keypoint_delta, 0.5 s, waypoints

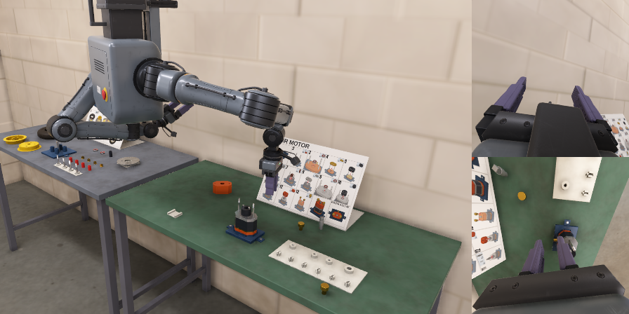R 141 609 1302, 0 100 0, -38 0 -92, 28. L -223 394 1771, 73 -51 45, 52 0 -85, 94. Base. Camera 1640, 1 35 94, 100 -2 0

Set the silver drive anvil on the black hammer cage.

R626542520482501503521501495 L500500500500500500500500500 B500500500
